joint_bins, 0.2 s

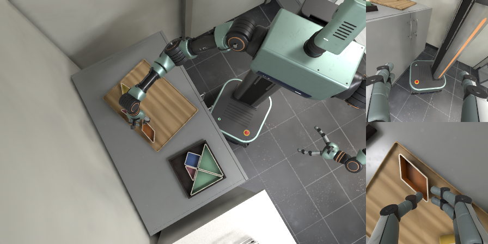R joints 14 45 74 54 -85 54, 499 -507 80, 16 16 -98, 42 -91 -8, 15, tips 0 -17 145, 12 15 146, -12 15 146. L joints -43 61 95 117 -76 -30, 166 329 49, -21 -82 -53, -98 16 14, 126, tips 0 75 145, 12 -74 147, -12 -74 147. Torso joints 779. Base. Camera 597 -210 1393, -15 -8 -99, -46 89 0

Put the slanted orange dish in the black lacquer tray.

128 128 129 128 128 129 29 128 128 128 128 128 128 128 128 128 129 128 127 128 127 128 255 128 128 128 128 128 128 128 128 128 128 128 128 128
